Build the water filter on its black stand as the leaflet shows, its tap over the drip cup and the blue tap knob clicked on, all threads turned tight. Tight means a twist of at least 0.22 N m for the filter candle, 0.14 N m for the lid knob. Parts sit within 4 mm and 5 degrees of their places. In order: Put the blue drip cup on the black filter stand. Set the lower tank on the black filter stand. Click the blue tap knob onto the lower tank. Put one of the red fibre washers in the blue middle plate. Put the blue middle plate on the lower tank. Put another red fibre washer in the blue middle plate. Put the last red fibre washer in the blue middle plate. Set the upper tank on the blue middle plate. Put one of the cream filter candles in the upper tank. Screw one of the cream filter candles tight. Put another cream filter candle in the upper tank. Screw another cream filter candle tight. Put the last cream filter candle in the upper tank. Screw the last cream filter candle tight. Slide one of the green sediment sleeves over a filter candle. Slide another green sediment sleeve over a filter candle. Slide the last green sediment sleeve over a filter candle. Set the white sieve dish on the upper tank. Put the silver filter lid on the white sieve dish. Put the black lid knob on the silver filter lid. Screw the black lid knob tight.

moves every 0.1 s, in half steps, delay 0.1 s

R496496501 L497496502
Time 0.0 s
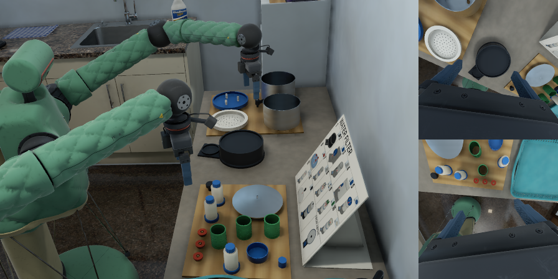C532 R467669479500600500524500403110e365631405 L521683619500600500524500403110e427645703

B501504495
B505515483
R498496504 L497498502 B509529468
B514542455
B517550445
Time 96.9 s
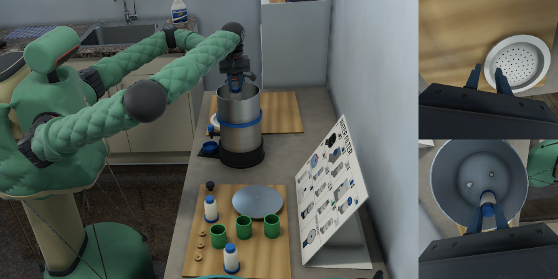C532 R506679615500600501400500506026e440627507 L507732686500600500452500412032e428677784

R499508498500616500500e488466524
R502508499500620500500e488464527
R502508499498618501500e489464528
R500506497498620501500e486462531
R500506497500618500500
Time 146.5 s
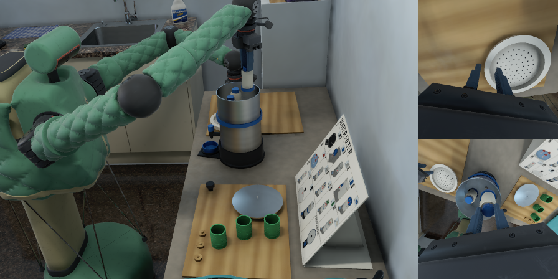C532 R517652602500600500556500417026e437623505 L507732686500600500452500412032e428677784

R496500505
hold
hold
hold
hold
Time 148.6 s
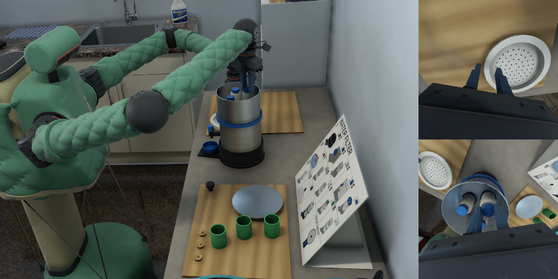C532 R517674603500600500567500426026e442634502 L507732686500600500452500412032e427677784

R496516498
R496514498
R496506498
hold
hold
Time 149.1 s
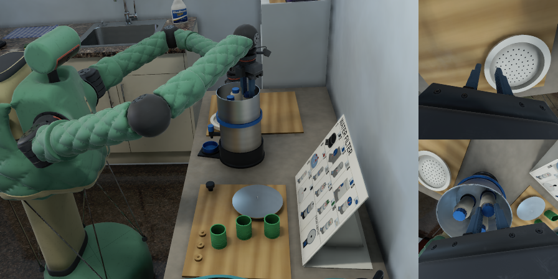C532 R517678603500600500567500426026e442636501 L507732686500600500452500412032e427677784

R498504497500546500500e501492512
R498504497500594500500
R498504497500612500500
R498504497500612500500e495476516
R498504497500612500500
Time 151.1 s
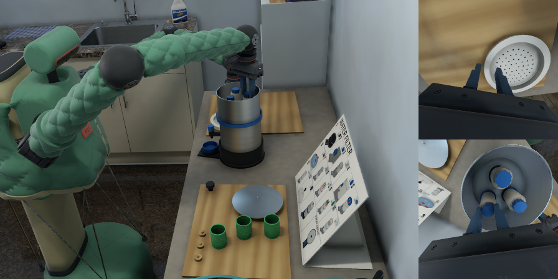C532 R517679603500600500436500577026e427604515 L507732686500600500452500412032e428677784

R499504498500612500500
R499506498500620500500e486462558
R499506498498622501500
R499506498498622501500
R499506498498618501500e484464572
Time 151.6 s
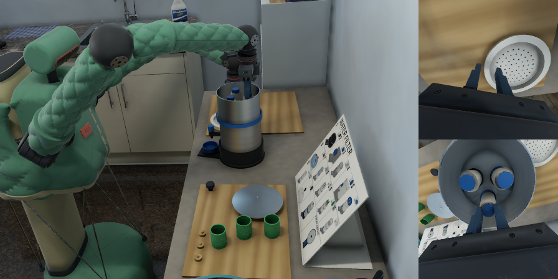C532 R517679603499600501538499593026e419592526 L507732686500600500452500412032e428677784

R499506498497618500500
R499506498497616500500
R499506498498612501500
R498504497500612500500e502492549
R498502497498612501500e513504523
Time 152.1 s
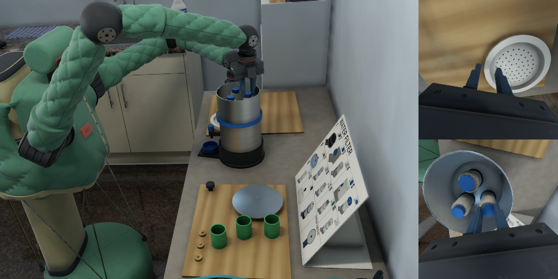C532 R517679603500600501599500513026e412582542 L507732686500600500452500412032e428677784

R499500496498598501500e517512512
R498500497500554500500
R498500497500518500500
hold
hold
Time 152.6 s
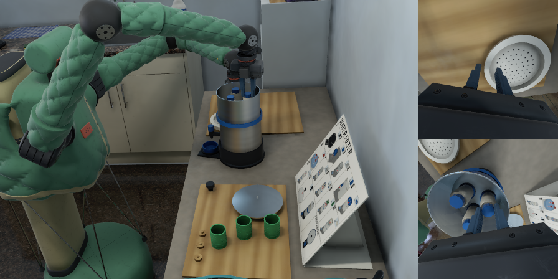C532 R517679603500600500595500468026e411582543 L507732686500600500452500412032e428677784

R498496497
hold
hold
hold
R496496498
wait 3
R498498497500500500510e526518501
R499500498498494501509e535528483
R499498498498460501500e558560431
R497494500500422500500e579598382
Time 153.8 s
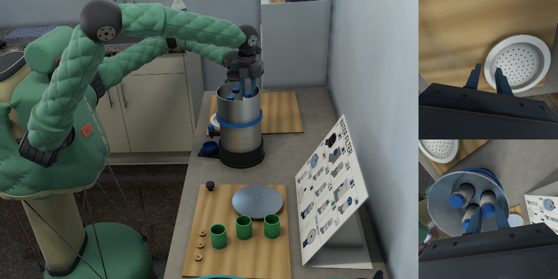C532 R517679603500600499596500473035e415586535 L507732686501600500452500412032e428677784

R500494493500400500500e582610383
R500494493500394500500
R497494500500392500500
R494496505500392500500
R496498501501390502500
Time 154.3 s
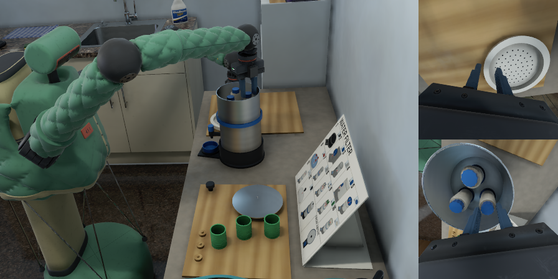C532 R518678602500600499584500554035e426602516 L508732686500600500452501412032e428677784

R498500497501392502500e535554481
R499500496500390500500
R496496498500392500500
R496498498500392500500e533550490
R496498498502392499500
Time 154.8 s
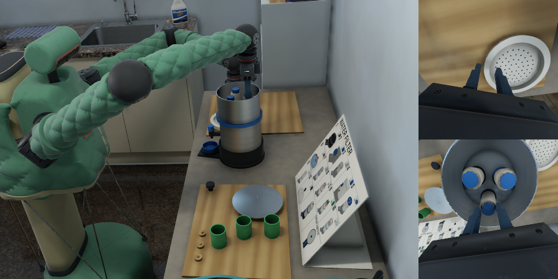C532 R517678603500600499497501600035e433615508 L507732686500600500452500412032e428677784

R497496500500392500500
R499498498500390500500e530548497
R499498498500394500500
R498496497500394500500e526542501
R496500498500394500500e519530505
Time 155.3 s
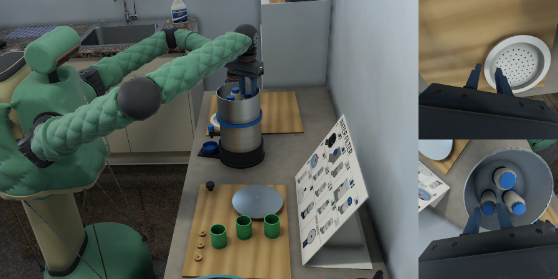C532 R517678603500600500413501550035e438625503 L507732686500600500452500412032e428677784

R497502500500398500500
R497502500500398500500e524536505
R498500497501396502500
R498498497500422500500
R498498497500462500482
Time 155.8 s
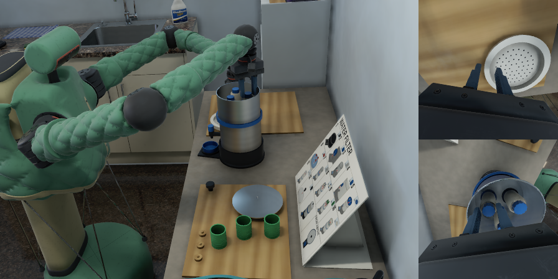C532 R517679603500600500410500456035e441633501 L507732686500600500452500412032e428677784

R497496500
hold
hold
hold
R497500500500530500500e504496512
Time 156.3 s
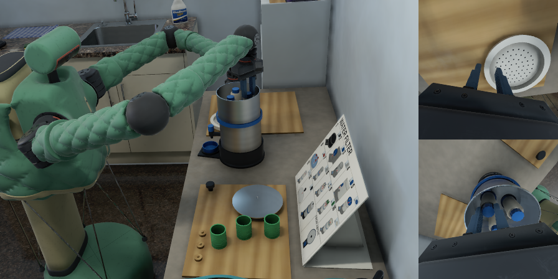C532 R517679603500600500419500441026e442635501 L507732686500600500452500412032e427677784

R497504500500576500500
R497506500500604500500e498480517
R497508500500612500500
R497508500500614500500e495474519
R499508498500614500500e493470523
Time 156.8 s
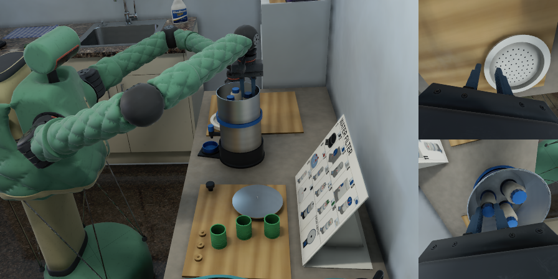C532 R517679603500600500403500526026e438626503 L507732686500600500452500412032e428677784

R499508498500612500500e494472525
R499508498500618500500e494470525
R499508498500618500500e493468528
R499508498500620500500e491466532
R500508497498620501500e492466536
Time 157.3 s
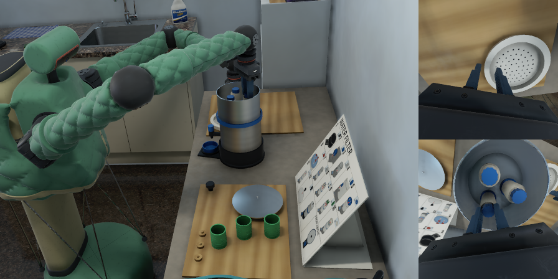C532 R517679603500600500477500597026e433615508 L507732686500600500452500412032e428677784

R500508497498620501500e492466536
R500508497500620500500e490464540
R500508497500620500500e488462544
R500508497498620501500
R499506496498618501500
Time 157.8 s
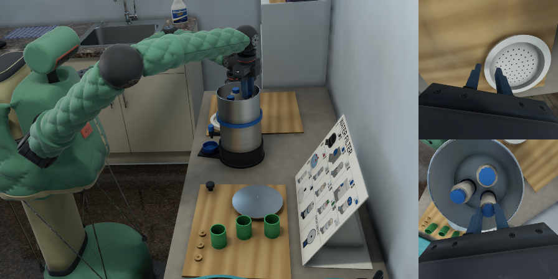C532 R517679603500600501576500565026e426603516 L507732686500600500452500412032e428677784

R499506496498620501500
R499506496497618500500e484460562
R498506494497618500500
R498504494498618501500
R498502494498602501500e488470567
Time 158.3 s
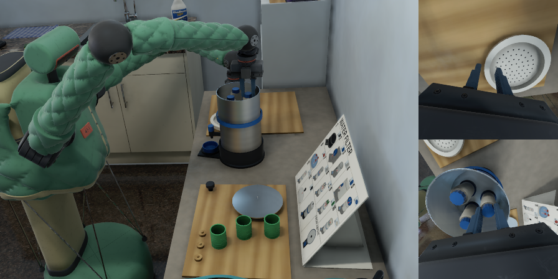C532 R517679603500600501596500472026e420592526 L507732686500600500452500412032e428677784

R496500495498558501500
hold
hold
hold
R496496498500500500500
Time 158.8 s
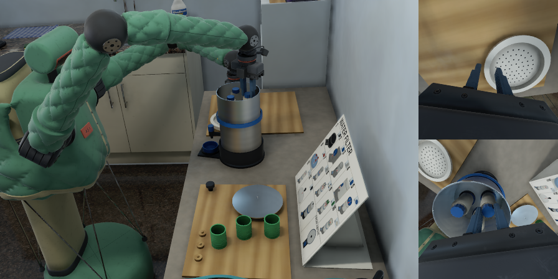C532 R517679603500600501580500439026e416587533 L507732686500600500452500412032e428677784

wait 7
R498498497500500500510
R496500495497492500509
R496496495497450500500
R498492497500406500500
R499492496500388500500
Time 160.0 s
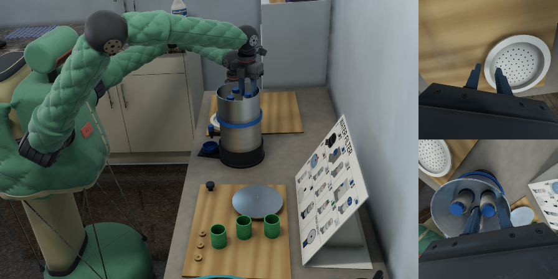C532 R517679603500600499588500453035e417588531 L507732686501600500452500412032e428677784

R499496496500384500500
R497498500500380500500e545560461
R497498500500380500500
R497496500500382500500
R496496498500380500500e541560471
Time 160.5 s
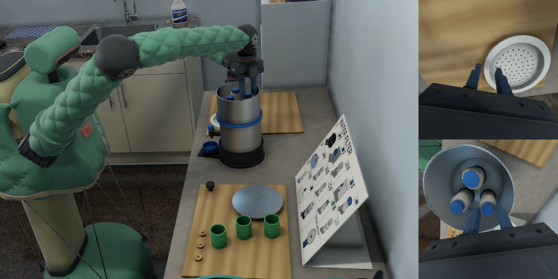C532 R517678603500600499576500565035e427604515 L507732686500600500452500412032e428677784

R498498497500380500500
R497498500500384500500e537556482
R499498498501384502500
R497498500501386502500e534554489
R498498497500384500500
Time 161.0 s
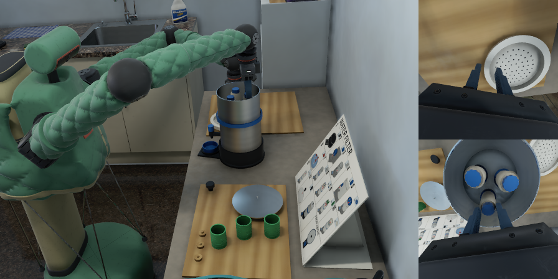C532 R517678603500600500475500597035e434617507 L507732686500600500452500412032e428677784

R496498498502388499500
R496498498500386500500e531550494
R498498497500386500500
R497498500500386500500e527544499
R496504498500388500500
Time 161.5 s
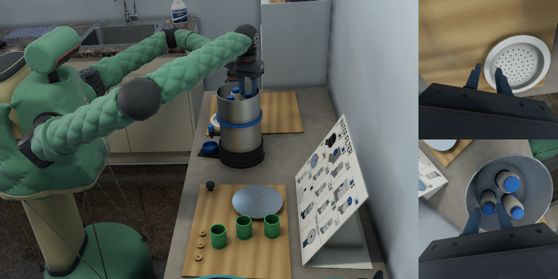C532 R517678603500600500406500535035e438626503 L507732686500600500452500412032e428677784

R497502500500386500500
R498500497500384500500e525544503
R499498498500412500500
R496496498500458500500
R497498500500490500482
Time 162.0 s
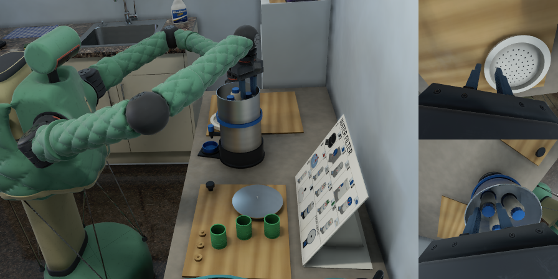C532 R517679603500600500420500440035e442635501 L507732686500600500452500412032e428677784

hold
hold
hold
hold
hold
R496498498500524500500
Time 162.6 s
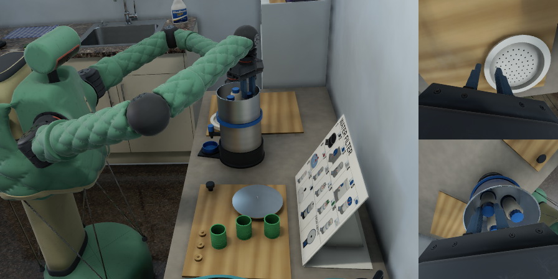C532 R517679603500600500422500437026e442635501 L507732686500600500452500412032e428677784

R496502498500570500500e501490512
R496506498500602500500
R498506497500610500500e495478516
R499506498500612500500
R499506498500614500500e495474519
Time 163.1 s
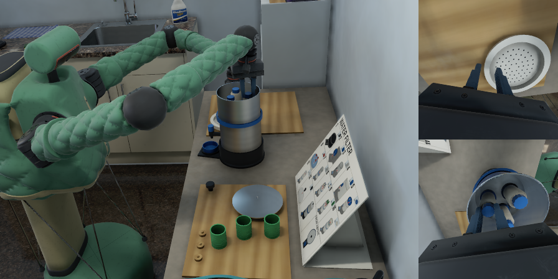C532 R517679603500600500400500496026e440630502 L507732686500600500452500412032e428677784

R498508497500604500500
R498506497500576500500
R498506497500550500500
R498506497500540500500e503492518
R499506498500538500500
